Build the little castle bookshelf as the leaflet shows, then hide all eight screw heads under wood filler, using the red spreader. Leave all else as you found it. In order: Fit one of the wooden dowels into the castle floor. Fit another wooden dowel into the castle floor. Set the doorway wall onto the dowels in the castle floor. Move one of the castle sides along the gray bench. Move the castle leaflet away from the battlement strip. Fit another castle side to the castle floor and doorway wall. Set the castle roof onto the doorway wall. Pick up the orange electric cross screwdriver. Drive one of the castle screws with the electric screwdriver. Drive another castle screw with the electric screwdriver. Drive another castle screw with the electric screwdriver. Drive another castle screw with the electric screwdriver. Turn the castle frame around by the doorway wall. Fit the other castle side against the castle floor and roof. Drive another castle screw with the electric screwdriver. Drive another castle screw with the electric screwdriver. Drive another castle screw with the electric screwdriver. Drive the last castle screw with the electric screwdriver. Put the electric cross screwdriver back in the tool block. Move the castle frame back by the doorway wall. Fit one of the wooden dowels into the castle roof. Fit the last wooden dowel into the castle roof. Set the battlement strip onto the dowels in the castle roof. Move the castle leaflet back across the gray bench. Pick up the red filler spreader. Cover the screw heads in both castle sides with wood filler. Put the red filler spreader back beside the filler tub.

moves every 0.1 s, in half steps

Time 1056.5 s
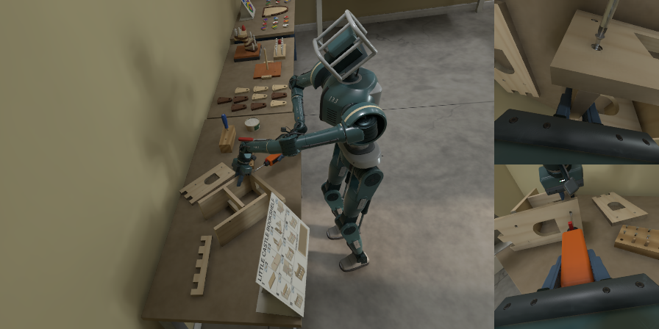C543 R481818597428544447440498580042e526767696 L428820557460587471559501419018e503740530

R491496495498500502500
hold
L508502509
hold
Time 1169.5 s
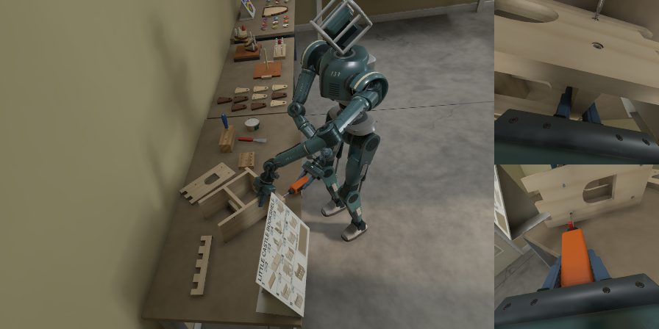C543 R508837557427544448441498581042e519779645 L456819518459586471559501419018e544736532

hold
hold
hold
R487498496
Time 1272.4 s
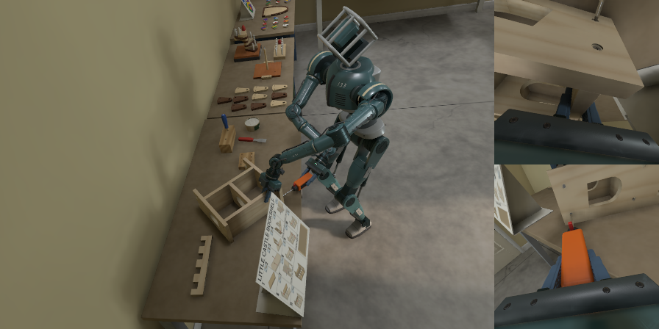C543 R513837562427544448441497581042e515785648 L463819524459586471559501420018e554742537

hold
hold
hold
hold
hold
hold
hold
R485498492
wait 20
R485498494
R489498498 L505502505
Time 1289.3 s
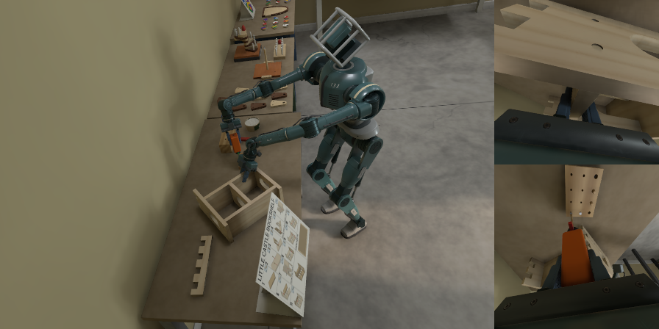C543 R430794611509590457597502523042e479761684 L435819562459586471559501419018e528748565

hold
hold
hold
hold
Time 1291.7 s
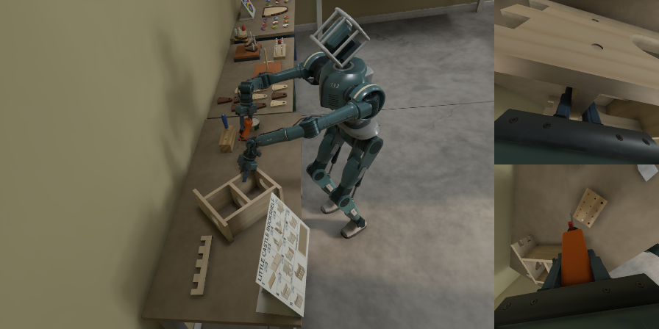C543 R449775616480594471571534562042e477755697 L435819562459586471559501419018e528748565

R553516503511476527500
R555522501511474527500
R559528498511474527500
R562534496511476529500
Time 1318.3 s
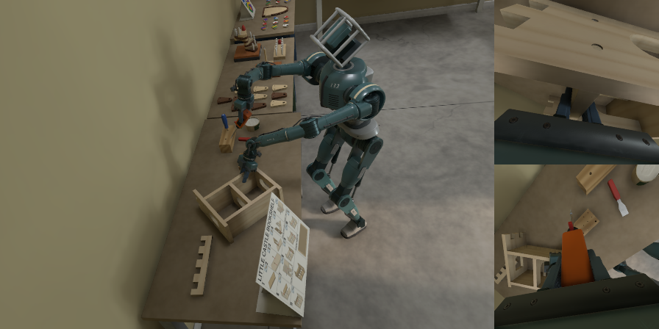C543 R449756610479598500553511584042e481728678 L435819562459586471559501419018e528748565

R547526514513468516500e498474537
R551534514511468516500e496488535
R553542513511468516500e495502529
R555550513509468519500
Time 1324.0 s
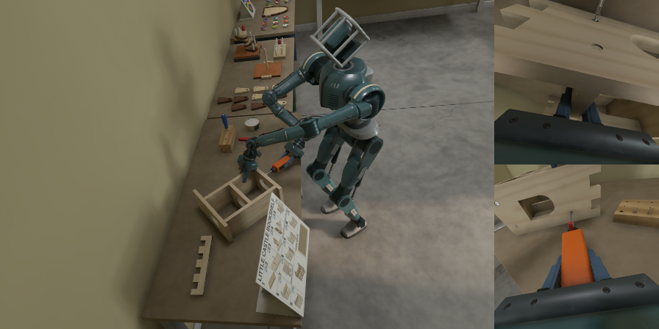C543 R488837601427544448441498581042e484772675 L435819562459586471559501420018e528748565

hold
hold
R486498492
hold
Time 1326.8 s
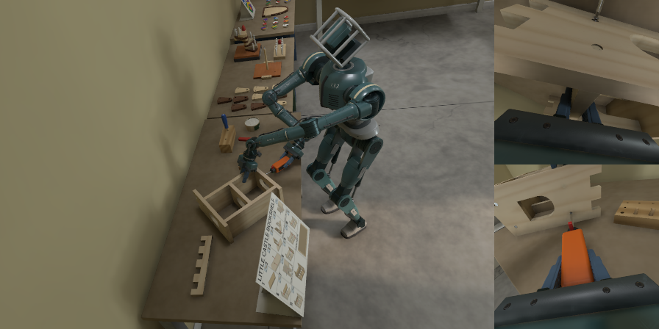C543 R487837601427544448441498581042e484772674 L435819562459586471559501420018e528748565

hold
hold
hold
hold
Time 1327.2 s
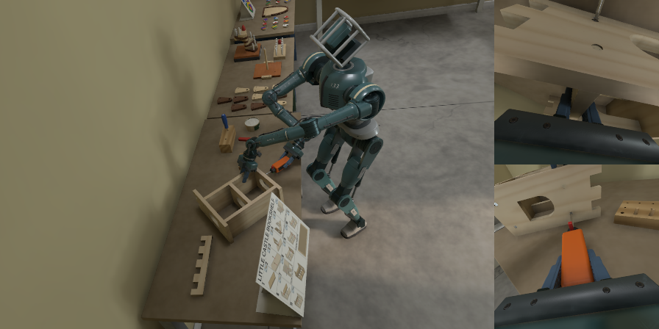C543 R487837601427544448441498581042e484772674 L435819562459586471559501420018e528748565

hold
R486498492
hold
hold
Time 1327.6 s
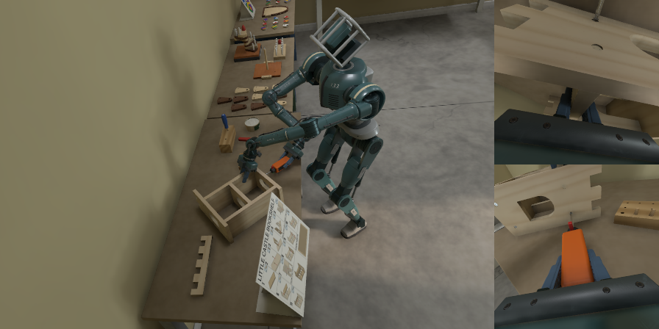C543 R487837601427544448441498581042e484772674 L435819562459586471559501420018e528748565

hold
R486496492
hold
hold
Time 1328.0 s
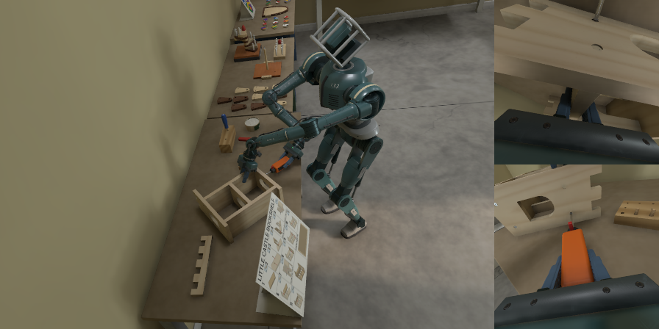C543 R487837601427544448441497581042e484772674 L435819562459586471559501420018e528748565

hold
R486498492
hold
hold
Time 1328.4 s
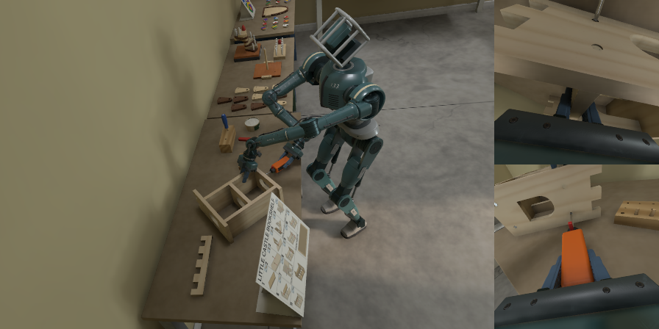C543 R487837600426544448441497581042e484772674 L435819562459586471559501420018e528748565

R486496492
hold
hold
R486498492
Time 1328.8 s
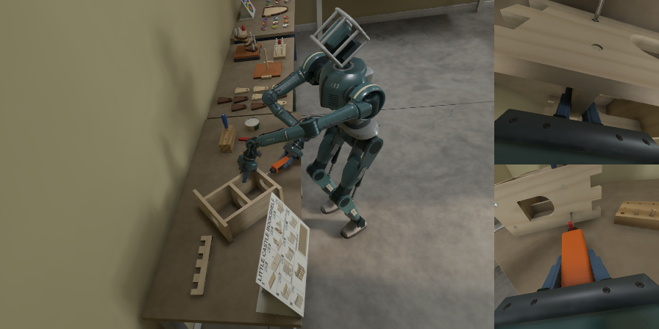C543 R486837600427544448441497581042e484772674 L435819562459586471559501420018e528748565

hold
hold
R486496492
hold
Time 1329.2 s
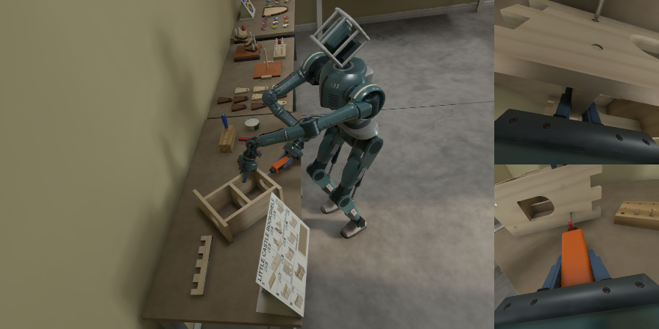C543 R486837600426544448441497581042e484772674 L435819562459586471559501420018e528748565

hold
R484498491
hold
hold
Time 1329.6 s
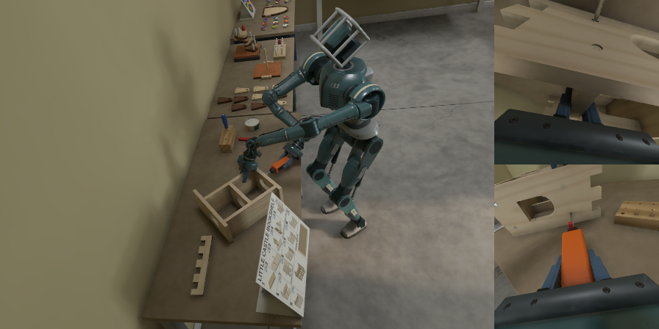C543 R486837600426544448441497581042e484772674 L435819562459586471559501420018e528748565

hold
hold
hold
hold
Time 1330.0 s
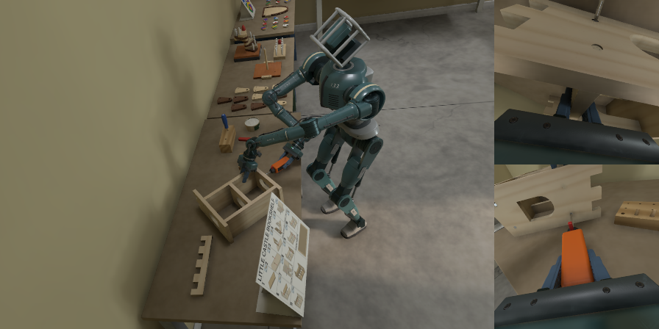C543 R486837600426543448441497581042e484772674 L435819562459586471559501420018e528748565

hold
R484496491
hold
hold
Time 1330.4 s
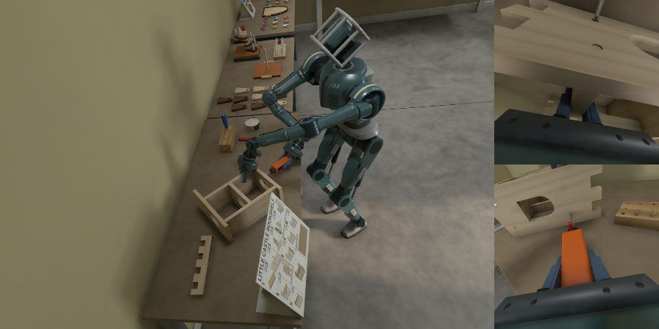C543 R486837600426544448441497581042e484772674 L435819562459586471559501420018e528748565

hold
hold
hold
hold
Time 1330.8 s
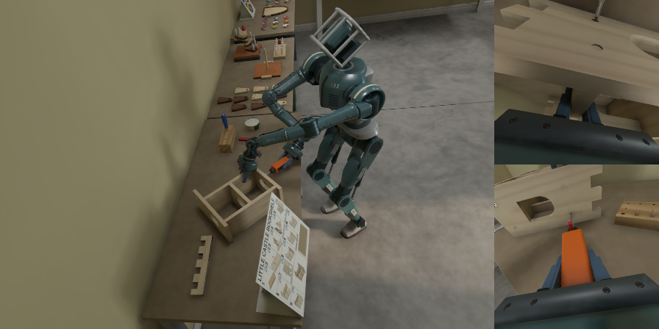C543 R486837600426544448441497581042e484772674 L435819562459586471559501420018e528748565

hold
hold
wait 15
R484498491
hold
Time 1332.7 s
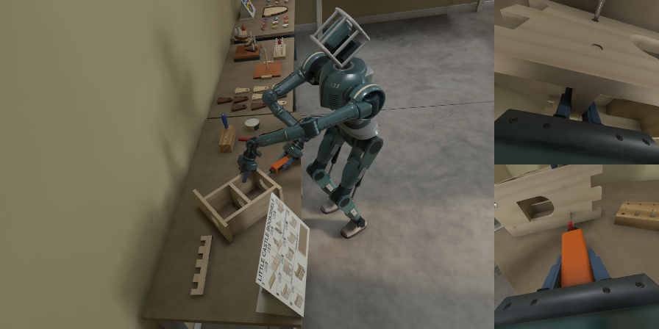C543 R486837600426543448441497581042e484772674 L435819562459586471559501420018e528748565

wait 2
R486496492
R491496495 L505502505
R498496500
R505498505 L503500504
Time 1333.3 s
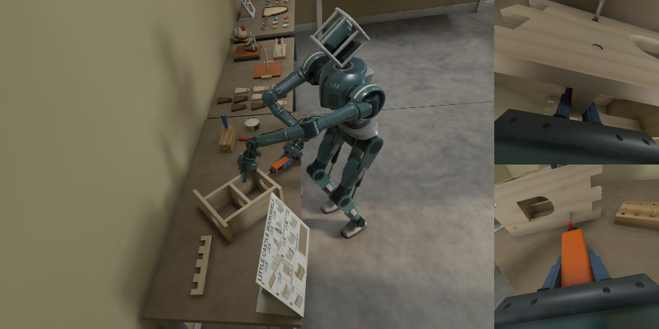C543 R486837600427544448441498581042e484772675 L435819562459586471559501420018e528748565

R514498512 L502500502
R521498517 L500500502
R516498511
hold
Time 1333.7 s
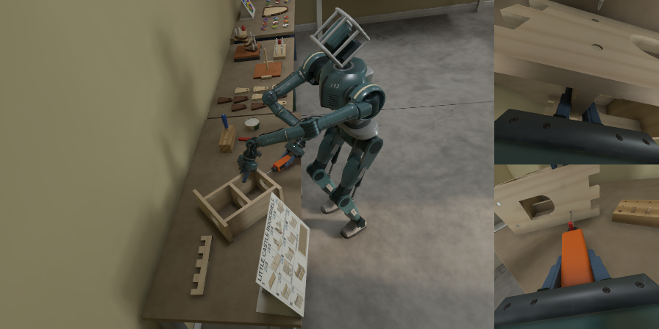C543 R489836603427543448441498581042e484773675 L435819562459586471559501420018e528748565

hold
L500500502500500500527
hold
hold
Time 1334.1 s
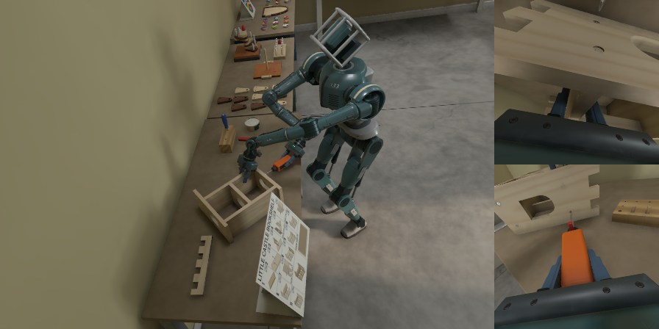C543 R489836603427544448441498581042e484773675 L435819562459586471559501419033e528748565

hold
hold
hold
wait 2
R518494513500502500500 L502490500
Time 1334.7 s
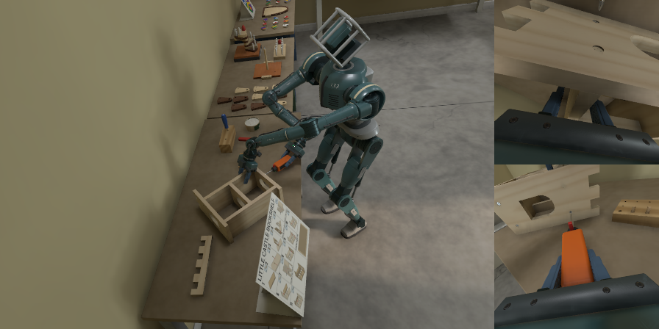C543 R489836603427544448441498581042e484773675 L435819562459586471559501420045e528748565

R532486523497504496500 L502476500
R525468516494512489500e498496502 L500454500
R505450503489522482500e494486503 L500438500
R493448497486526478500 L500432498
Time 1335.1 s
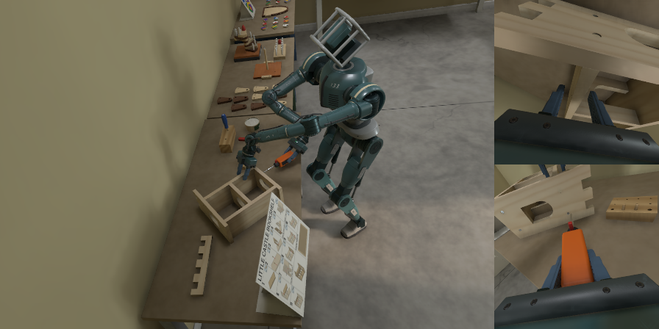C543 R493830605426548453449506586042e484772676 L435810562459586471559501419045e529743563

R490454502486526478500 L500434500e504458497
R487452504486526480500 L500450502
R485450505486528480500 L500468502
R481448505485530482500 L500486498
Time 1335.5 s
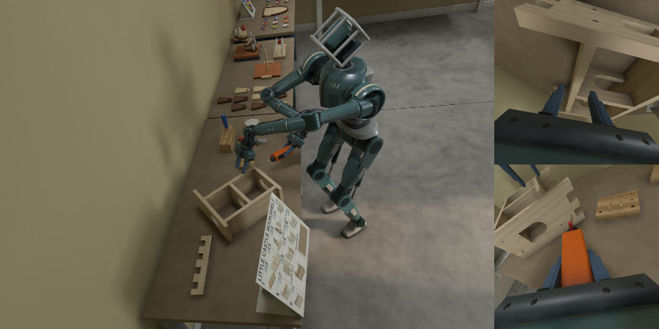C543 R491820606426556463470522593042e482771679 L435800562459586471559501419045e529736562

R479446510485530484500
R474444513484532487500
R472442513484532487500
R470440515484532489500
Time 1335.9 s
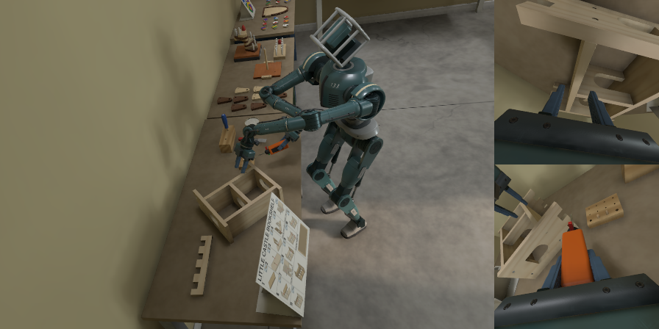C543 R486808608425561473495535594042e481770682 L435799562459586471559501419045e529736562

R466438516484532489500
R463438519484532489500
R461436519484532491500e488464510
R459438521483532493500e484440511
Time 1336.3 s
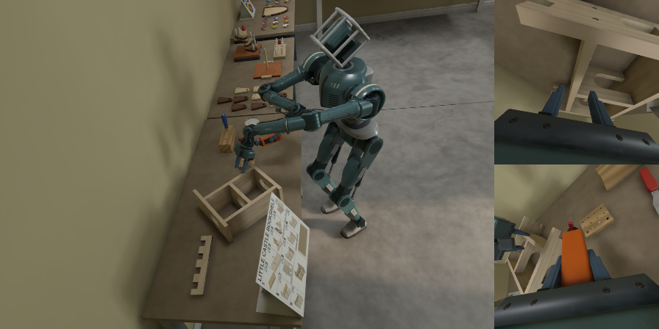C543 R478795612426566484521545587042e480765684 L435799562459586471559501419045e529736562

R459438521483532493500e486432511
R457438522483532493500e487432518
R457440523483532495500e490430522
R455440524483532495500e493430519
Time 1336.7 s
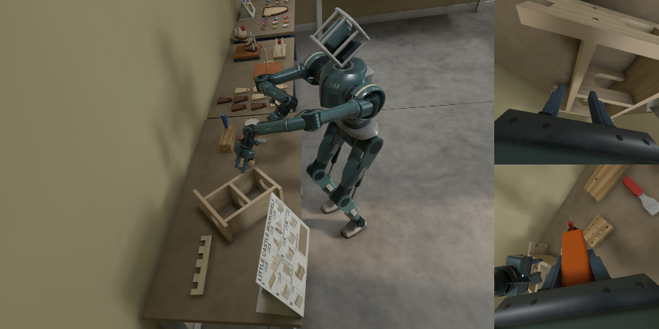C543 R469782617427568493543554572042e477751688 L435799562459586471559501419045e529736562

R456444526483532495500e498434523
R456446526483532495500e500434526
R454448528481534495500e504434526
R456450526481532497500e508436523
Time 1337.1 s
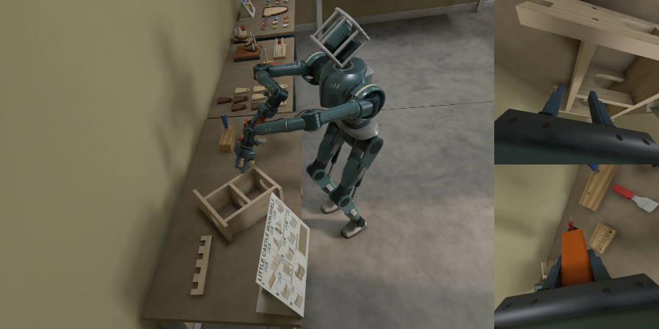C543 R459771622430571501562560552042e477737693 L435799562459586471559501419045e529736562

R456452528481532497500e510438525
R456458528481532497500e512446522
R456462528482532499500e509462519
R458464527482532499500e505482517
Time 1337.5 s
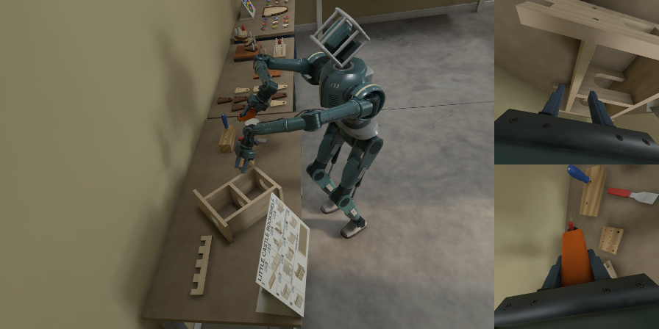C543 R449762628433574507573563526042e479726698 L435799562459586471559501419045e529736562

R458468527480532499500e502494514
R458472527480532499500e502496512
R460474527480532499500
R462480527482532499500
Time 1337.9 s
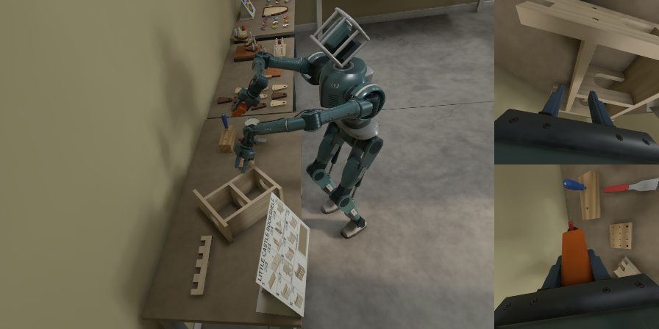C543 R440756634436576512577564498042e479725702 L435799562459586471559501419045e529736562

R462484527482532499500
R464488526480532499500
R466492526478532502500
R466498526480532501500
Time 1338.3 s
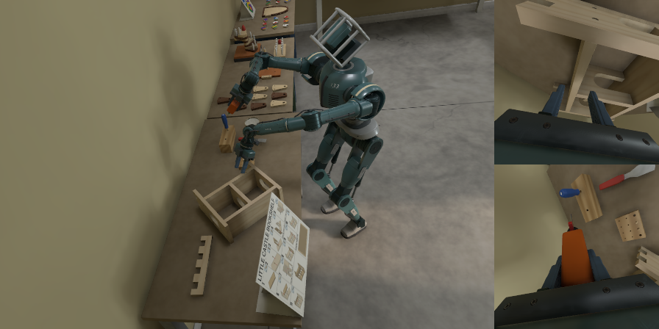C543 R432754640440579515574561470042e479726704 L435799562459586471559501419045e530736562

R466500526480530501500
R468504526480530499500
R470508525478532500500
R470512525478532500500
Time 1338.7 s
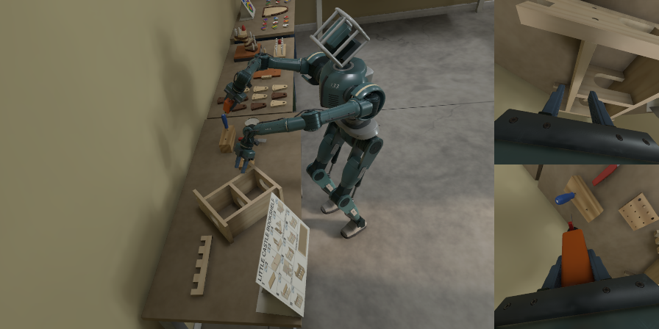C543 R425755646444582515564554445042e478729706 L435799562459586471559501419045e530736562

R472514525480530501500
R474518525480530501500e500508514
R474520525478530500500
R474522525478530500500
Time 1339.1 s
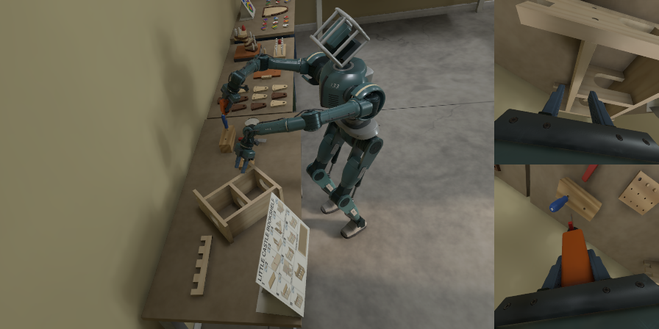C543 R419759651448584514549543424042e478732709 L435799562459586471559501419045e530736562

R475526522478530500500
R475528522480530499500
R477530522478530500500
R477532522478530500500
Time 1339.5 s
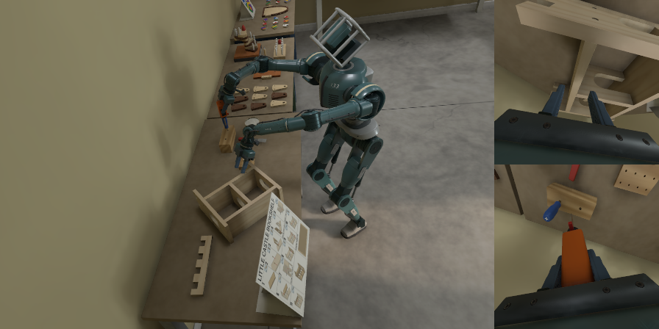C543 R413765656452587511530529409042e478736711 L435799562459586471559501419045e530736562

R479534522478530500500
R480534524478530500500
R477536522478530500500
R479536522478530500500
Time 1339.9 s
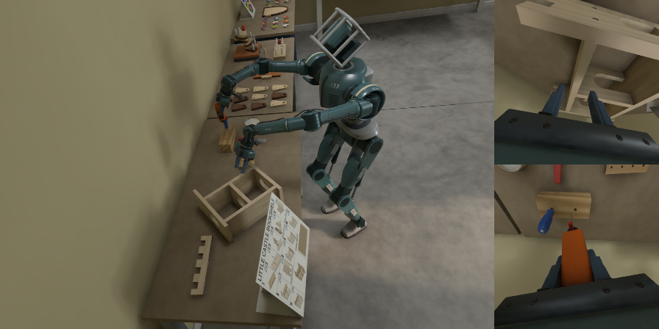C543 R408773661454589507509512401042e478741715 L435799562459586471559501419045e530736562

R481532519480528501500
R486524515486520500500
R493514509490512500500
R497504505
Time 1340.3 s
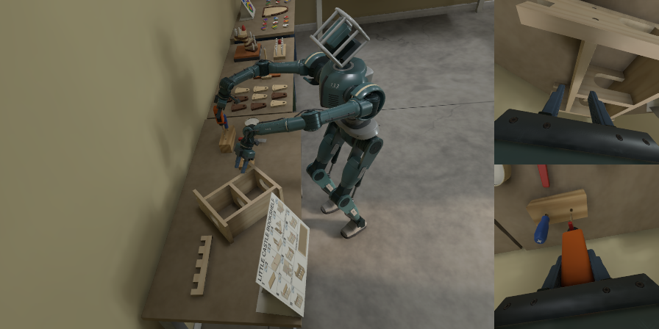C543 R405779664455589503493500400042e479745717 L435799562459586471559501419045e530736562

hold
hold
hold
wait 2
R502498498
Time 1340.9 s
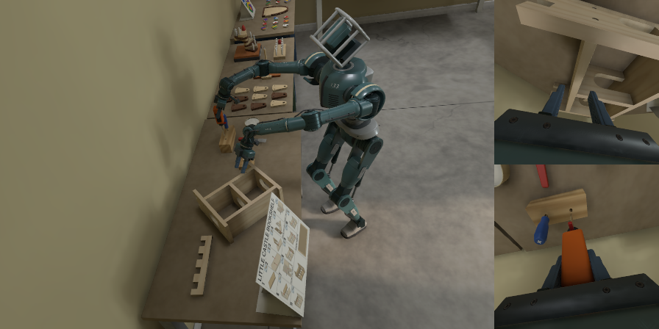C543 R405780664455589503493500400042e479745717 L435799562459586471559501419045e529736562

hold
hold
hold
R502508500
R500520500
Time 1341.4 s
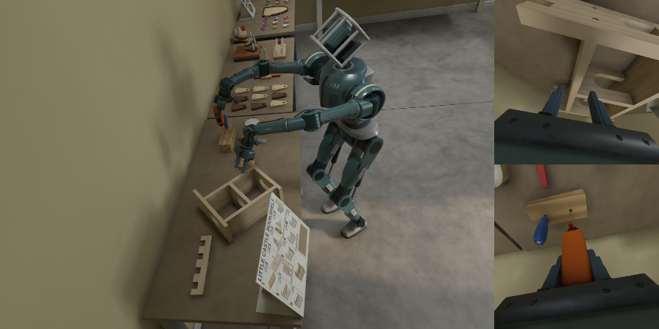C543 R405780664455589503493500400042e479745717 L435799562459586471559501419045e529736562

R500526500
R500526500
R502534500
R500546500498502500500
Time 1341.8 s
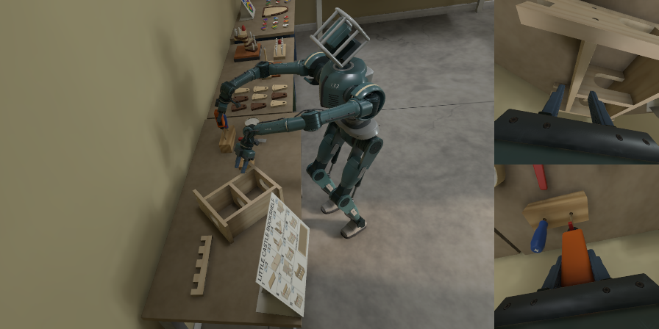C543 R405787664455589503493500400042e479749718 L435799562459586471559501419045e529736562

R500560500
R500566500500500500500
R500548500
R500522500500500500528
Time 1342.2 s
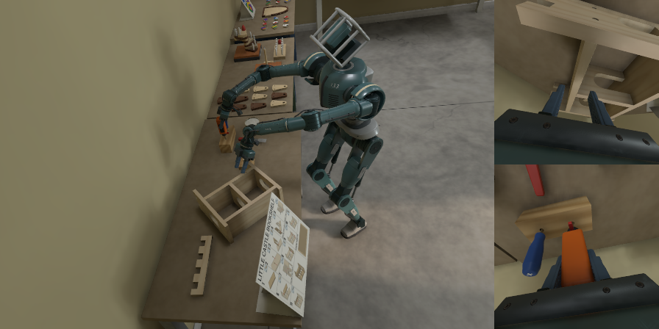C543 R405800664456590503492500400042e479754718 L435799562459586471559501419045e530736562

R502504500
R502502500
hold
hold
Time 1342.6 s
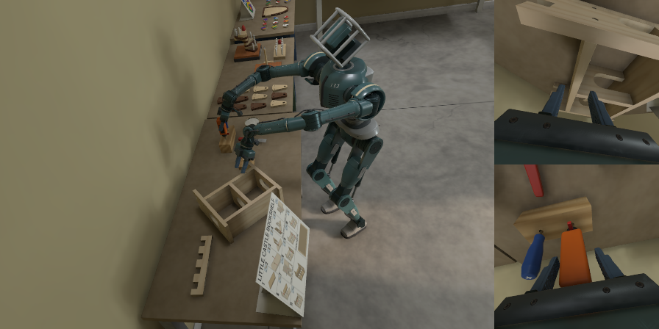C543 R405800664455589503492499400070e479755718 L435799562459586471559501419045e529736562

R500500500
hold
hold
R504492499 L506496499502496500505
R508480499 L515490495506490501500
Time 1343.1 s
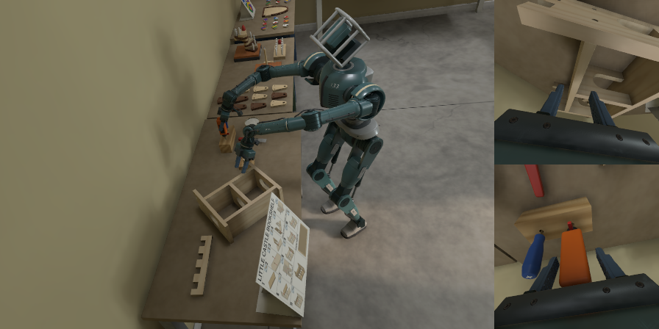C543 R406799664456590503492499400070e479754718 L436799562459587471561502421050e530736562

R514462500 L529480489511480504500
R520446499 L538474483513472506500
R524434498e502472512 L542468483515468506500
R526430498e502468510 L544468482517466505500
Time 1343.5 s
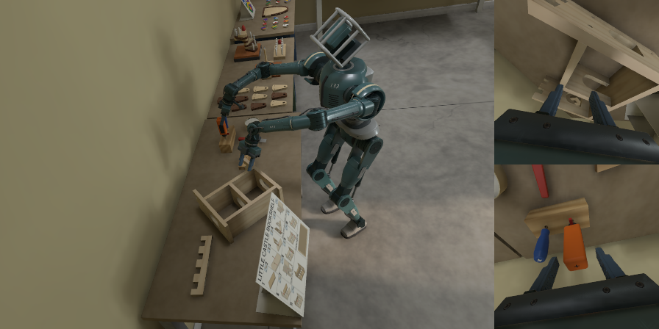C543 R410787664455589503492499400070e480750720 L444793559462588472576513436050e535730555

R522424498e501468506 L546468482517466507500
R516422499e500468500 L546470482515466508500
R508432499e499470494 L546468482515466506500
R502450500 L546468482517466505500e537472469
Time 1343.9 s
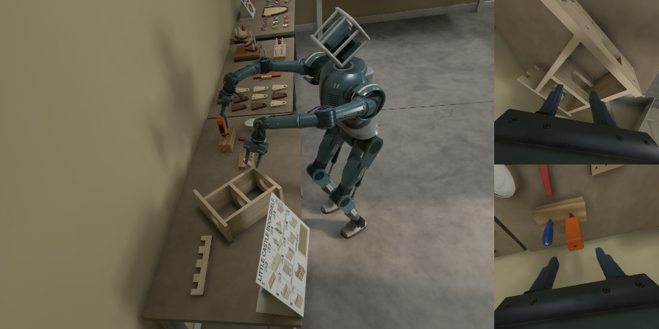C543 R413772663456590503492499400070e480743720 L454786555464589474588524459050e542723546

R500474500 L546470482517466505500e539474469
L546468482517466507500e539474469
L544468482517468507500
R500500500 L544468482517466505500
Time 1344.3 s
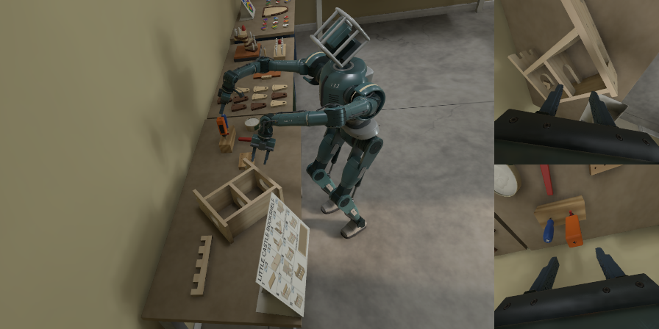C543 R413770663456590503492499400070e480742720 L463779551465591477593532485050e551718540

L546468482517466505500
L546468482517466507500
L544468482517466507500
L544468484517466505500
